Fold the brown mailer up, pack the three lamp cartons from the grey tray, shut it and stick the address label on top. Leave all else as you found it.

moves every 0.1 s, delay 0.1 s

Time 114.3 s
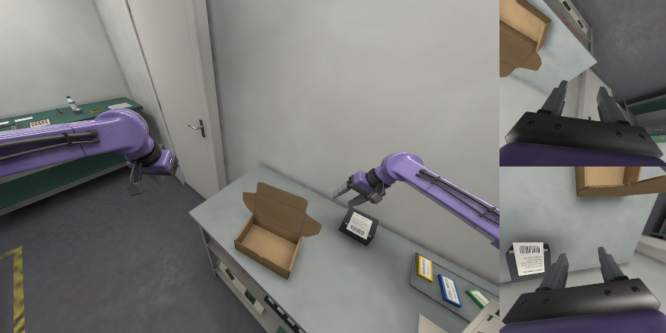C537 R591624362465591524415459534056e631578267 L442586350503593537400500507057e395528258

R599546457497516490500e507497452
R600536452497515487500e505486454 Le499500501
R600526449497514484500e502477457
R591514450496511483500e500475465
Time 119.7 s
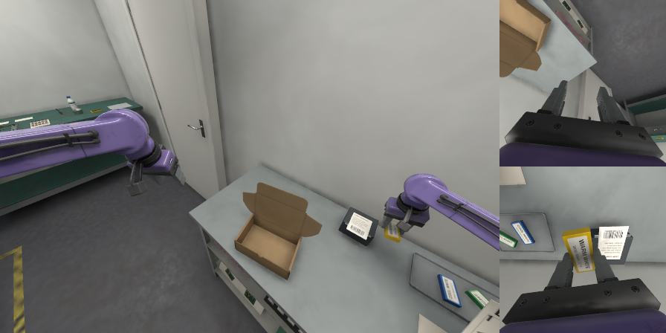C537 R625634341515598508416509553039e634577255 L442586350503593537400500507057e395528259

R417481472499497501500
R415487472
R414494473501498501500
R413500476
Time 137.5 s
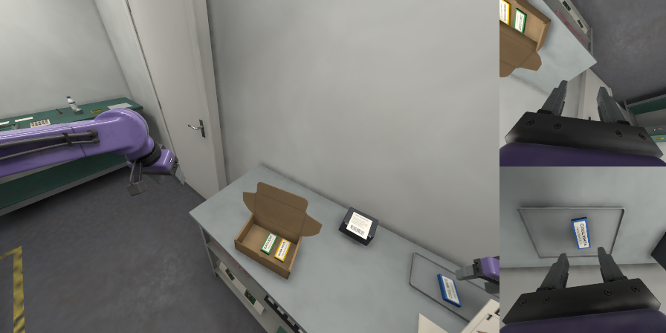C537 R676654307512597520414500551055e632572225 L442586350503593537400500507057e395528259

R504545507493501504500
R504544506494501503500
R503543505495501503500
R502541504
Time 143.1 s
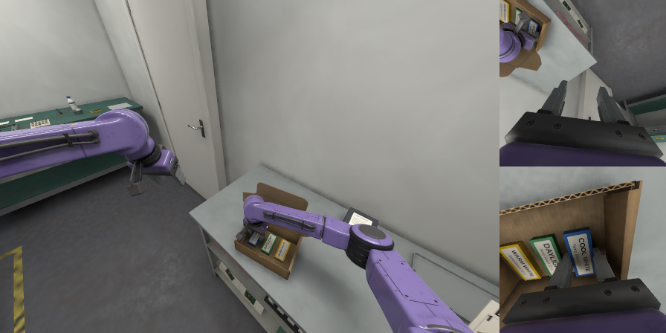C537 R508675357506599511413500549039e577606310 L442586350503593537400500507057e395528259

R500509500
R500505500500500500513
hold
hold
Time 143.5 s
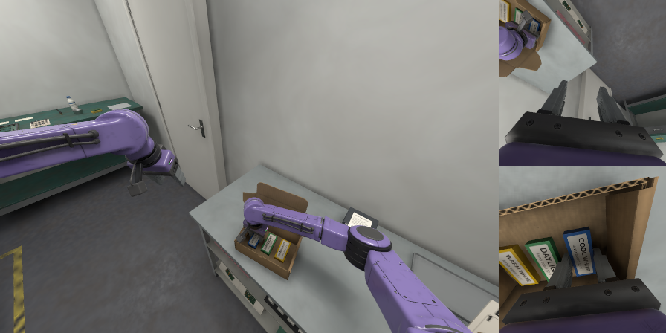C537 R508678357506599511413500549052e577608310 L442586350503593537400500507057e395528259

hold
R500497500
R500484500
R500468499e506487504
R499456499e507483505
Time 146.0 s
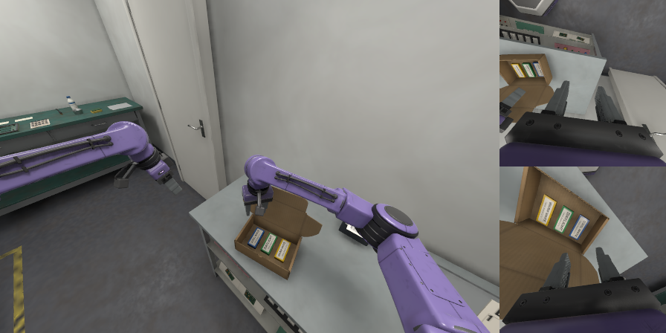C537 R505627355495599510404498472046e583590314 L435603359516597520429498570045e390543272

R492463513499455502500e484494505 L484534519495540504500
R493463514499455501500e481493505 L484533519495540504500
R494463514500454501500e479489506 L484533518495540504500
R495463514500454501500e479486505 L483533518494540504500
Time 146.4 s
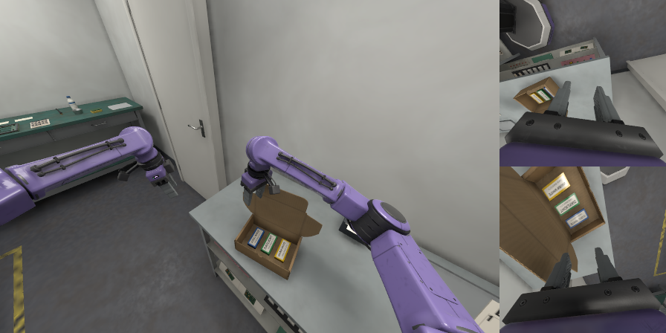C537 R503615359489599505429496430046e578588315 L430614365518598506466501594045e394552281

R496463514500454502500e480479505 L484532517495538504500
R496464515500455502500e479472505 L489523513496528503500
R497465515500457502500e481465502
R498474511500469501500
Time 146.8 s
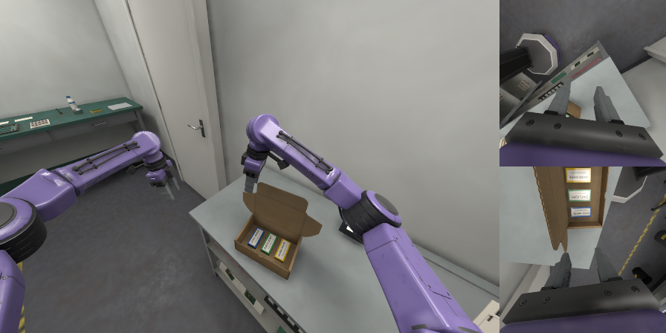C537 R501604364486599498472494404046e572582316 L425623370514599493504506600045e401561291

L499501500
hold
hold
hold
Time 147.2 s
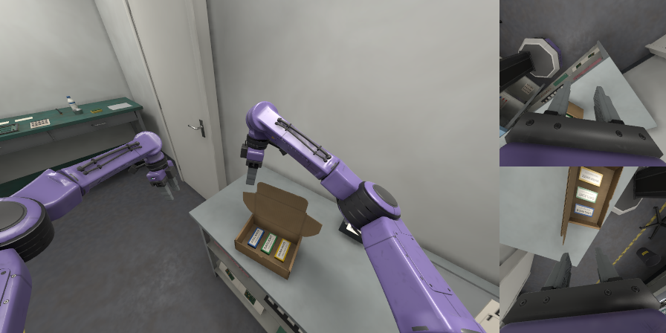C537 R501599366486599495493494400046e568575317 L425623371514599493506506600045e403562293

hold
B499500496
B498500485
B496500470
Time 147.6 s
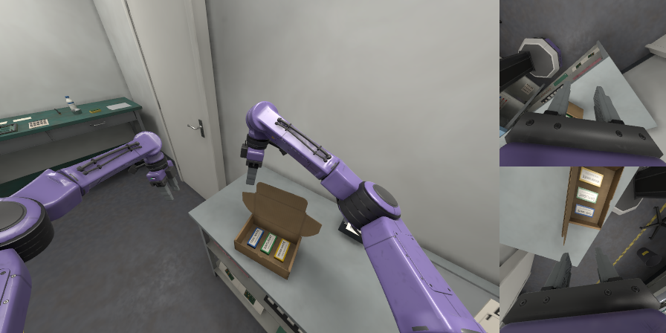C537 R501599366486599495493494400046e567575317 L425624371514599493506506600045e403562292

R504500500 L504499500 B494500455
B493500443
B493500435
R502499499 L502499500 B492500431
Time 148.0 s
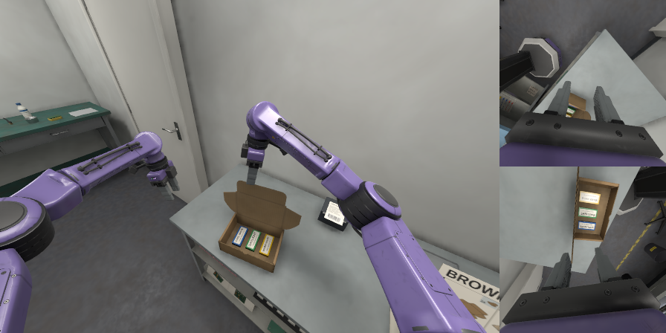C537 R501599366486599495493494400046e565575319 L425624371514599493506506600045e401562290

L500500500 B492501430
B493500434
B494500441
B495500451
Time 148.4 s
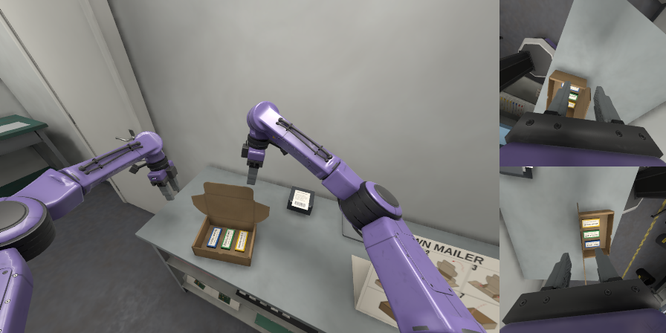C537 R501598366486599495493494400046e566575319 L425623371513599493506506600045e402562291

B497500464
R498500500 L498500499 B499500481
hold
R496500500 L496501499
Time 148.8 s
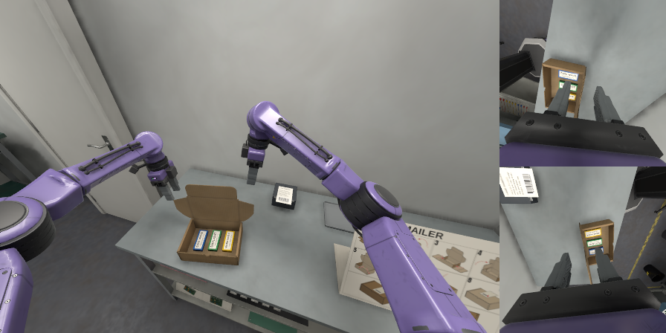C537 R501598366485599495493494400046e567575317 L425623371513599493506506600045e403562293

hold
hold
L501499500
hold
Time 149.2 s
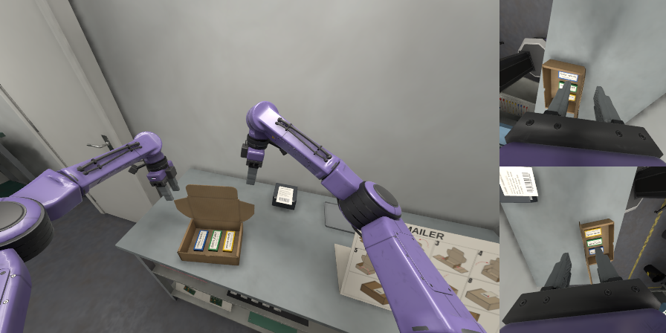C537 R501598366486599495493494400046e568575317 L425624371513599493506506600045e403562292

hold
hold
hold
hold
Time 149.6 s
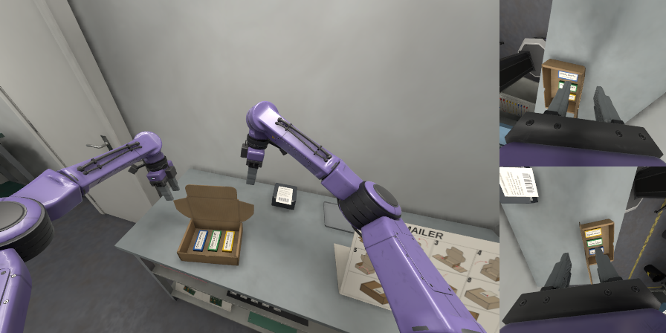C537 R501598366486599495493494400046e568575317 L425624371513599493506506600045e403562292

hold
R501524500
R501548500e508534499
R502569500e510546498
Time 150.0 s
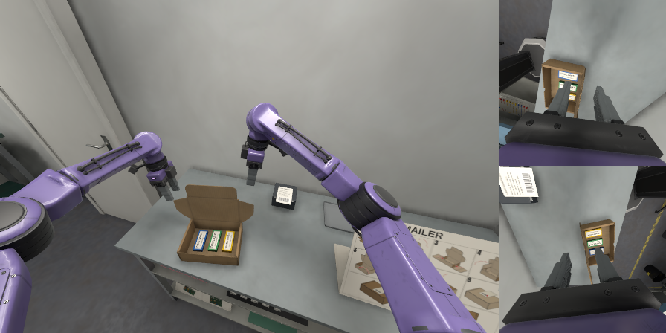C537 R501601366486599495493494400046e568575317 L425623371513599493506506600045e403562293

R502572501e508547496
R502554501
hold
hold
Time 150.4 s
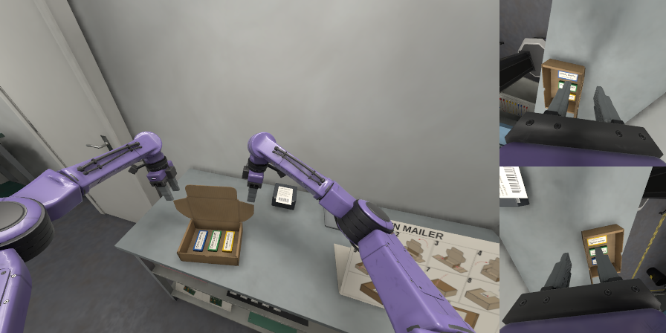C537 R502622366486599495493494400046e571589316 L425624371513599493506506600045e403562292

hold
hold
hold
hold
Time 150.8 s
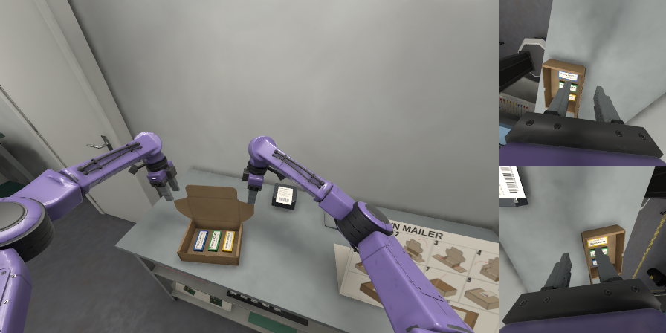C537 R502623366486599495493494400046e571591316 L425624371513599493506506600045e403562293

Le496510500
R500500499 Le494516500
Le493520500
Le495520502
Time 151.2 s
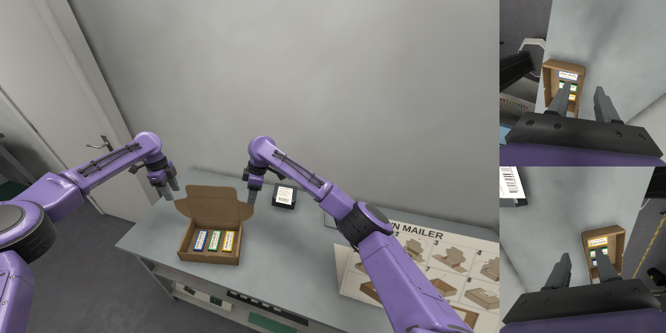C537 R502623366486599495493494400046e571591316 L425624371513599493506506600045e402564292

hold
hold
hold
hold
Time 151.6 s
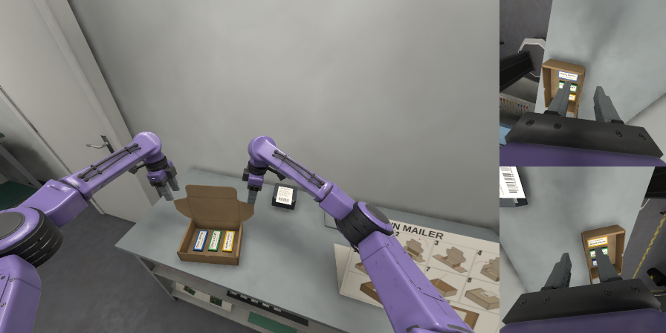C537 R502623366486599495493494400046e571591316 L425624371513599493506506600045e401569292

hold
R499507499502499500495 L503507499502501500497e495506498
R499515499503498500492 L505514499504501500493
R498523498 L507522499
R497527499502499500496 L506527499503500500497
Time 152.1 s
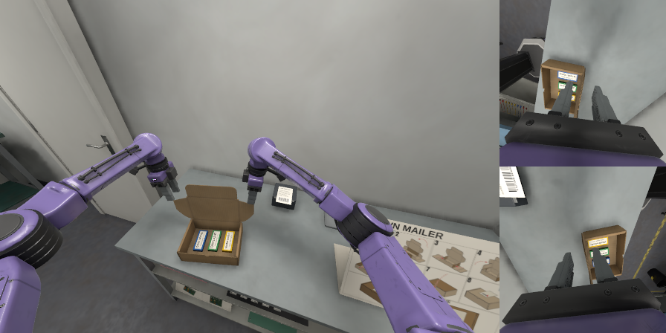C537 R501625366486599497494496400038e572592315 L425625371513599494507505600038e400570292

R496530499e498519496 L505529499501500500500
R496529499501500500488 L504529499500500500487
R497521499500500500500 L503521499
R498512499500500500478 L502512500500500500478
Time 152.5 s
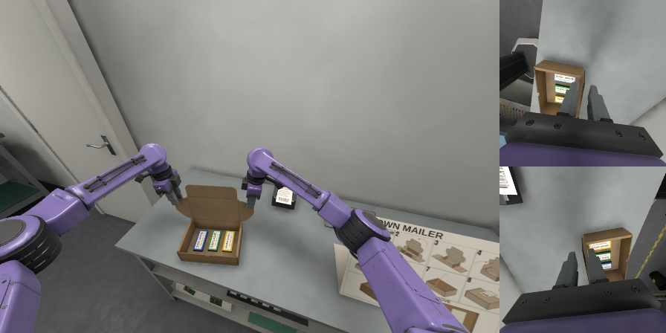C537 R500634366486599498495497400022e572598314 L427634371513599496507503600022e398574292

hold
hold
L501502500
R500502501500502500500 L501502500500498500500
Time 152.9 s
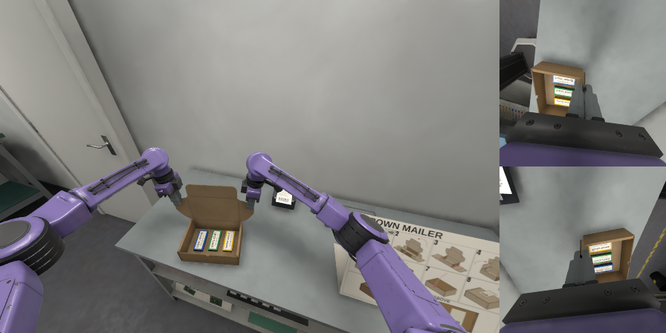C537 R500637366486599498495498400002e571599315 L427637371513599496507503600006e399575292

R499502498500511500500 L501502497500489500500
R498502493500524499500e508500499 L501502492500477500500e485497491
R495501488500540499500e510498499 L503502486500461501500e480493484
R492501484500552499500e510495500 L505502482500449501500e477489481
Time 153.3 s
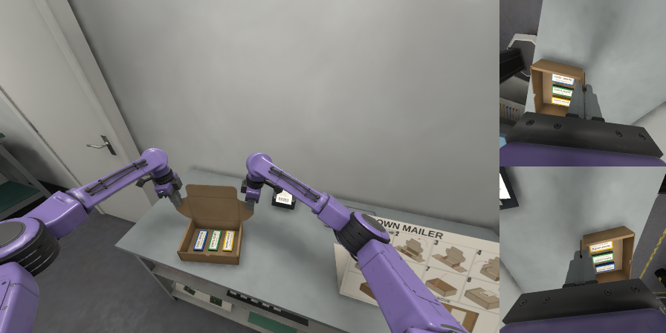C537 R500637365486599499485497401002e572599314 L427636370513599498497502600005e397574291

R488502482502560499500e507491501 L509502479501441500500e477485478
R485502480503563500500e502488503 L513503478503438499500e479484478
R482504480506565501500e496487504 L516504477506437498500e480484477
R480505480509564502500e490487505 L518506477509437496500e482486478
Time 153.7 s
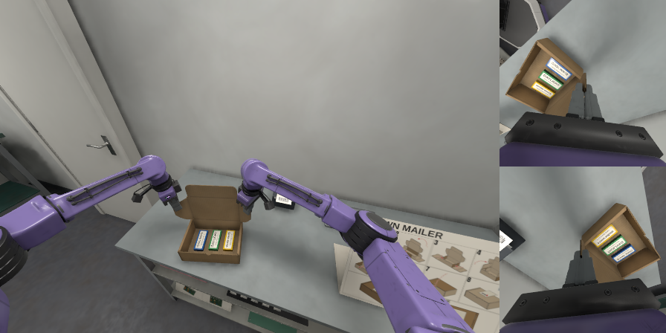C537 R497637359489599509432500427002e576597314 L429636364510599508442500581005e390570284

R479507481514561504500e487488505 L519508477513440493500e482489477
R480510482518555505500e484491504 L517512478517445491500e483493477
R482512483522545506500e486495503 L513515479521456489500e481500475
R486515482526534506500e486499502 L509518478524466489500e480508474
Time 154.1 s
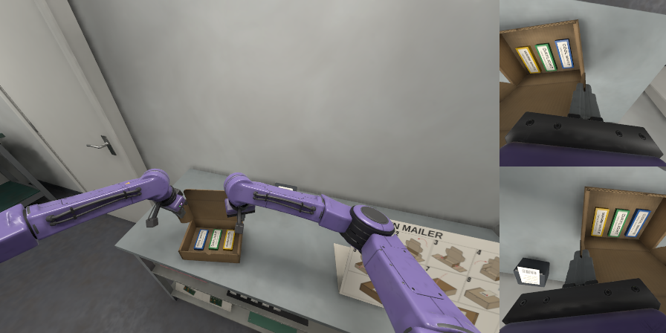C537 R491638353499596527401502486002e572593316 L435638357504596527404496528002e383566277

R491518481529521504500e489504500 L504521479526479490500e478518470
R495520481530511502500e490508499 L501523479528489492500
R498522483531504499500e489512498 L499525480529496495500
R499522485530502499500 L498524482528498496500
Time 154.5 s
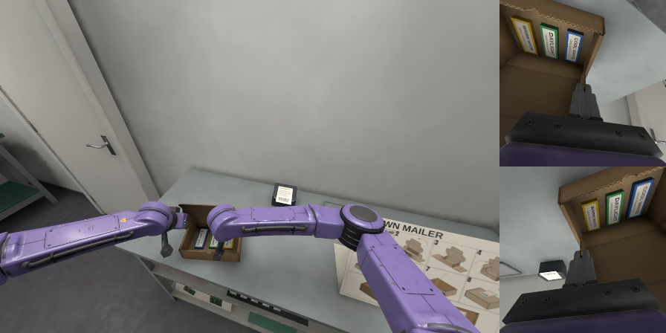C537 R487644346505584554401496515002e568594316 L437643351502583556400503499002e377570267

R500517489522501499500 L499518487519499497500
R501510494513500499500 L499511492510500498518
R503505497508498497500 L498506497503502501500
R504504499506495495500 L497502498500505504500
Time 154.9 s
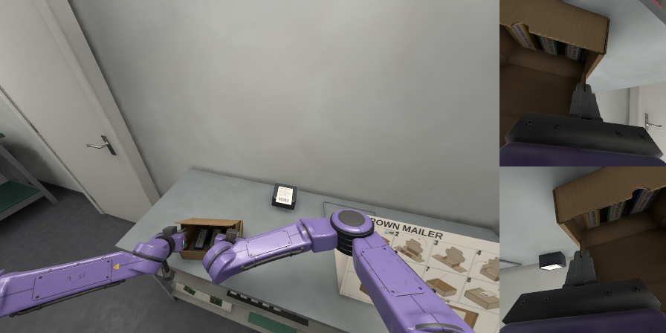C537 R487650342506567574401493515002e565597315 L437649346504566575400506500007e373579260

R503503499504495495500 L497494493500505504500
R501502499 L496487485500505504500
L495480478500505505500
L493478474499506503505
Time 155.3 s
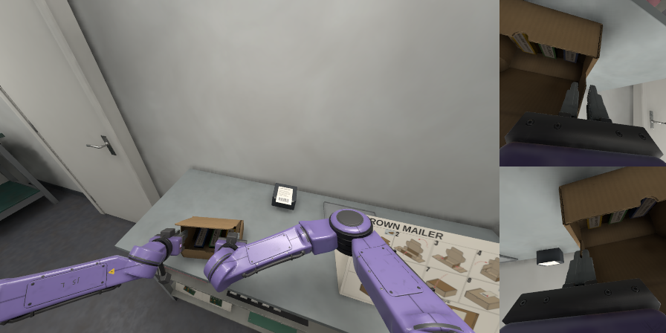C537 R488651342506563577401497510002e565597315 L436648344505565575400502505020e371578257

L488479478493503489500
L484483484486498471505
L482484490481494458500
L482483493480491452506
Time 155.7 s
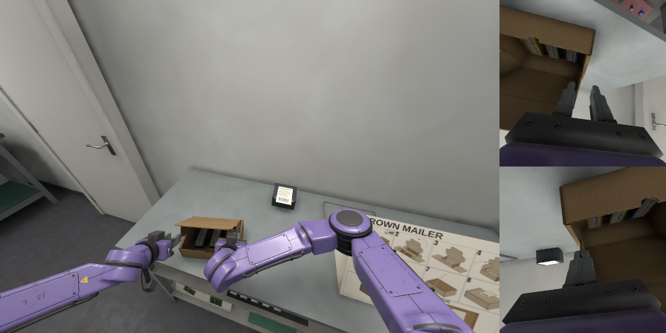C537 R488651342506563577400498510002e565597315 L433642337513570571401510508030e368579242

L482481496480491451500
L483480497479492452500
L485480499478494453507
L489481500475496453500
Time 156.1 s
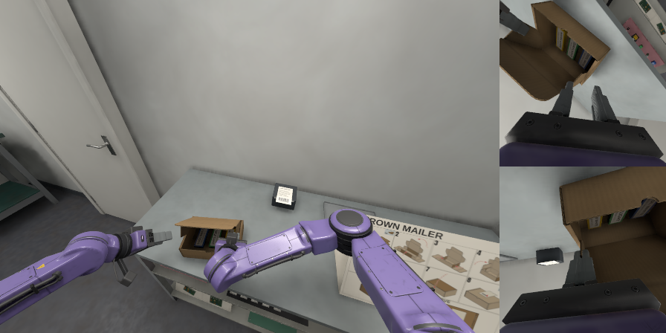C537 R488651342506563577400498510002e565597315 L427638334543570557419558491036e367582229

L494482502473500454508
L499483505469505454500
L504485508467510455510
L509486512466515456500e511489578
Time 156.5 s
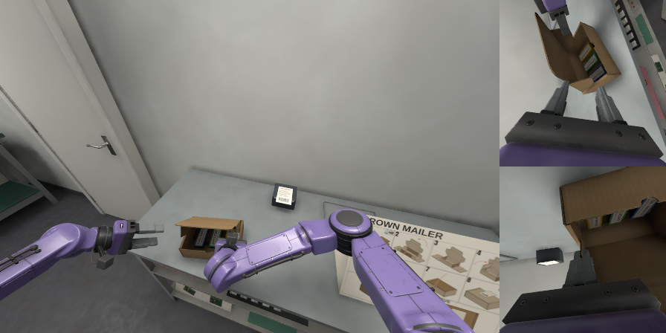C537 R488651342506563577401498510002e565597315 L425633334574555539455583468051e367581233

L513487514466519457509
L516487516466522458500
L515490514470520463500
L511494510480514475500
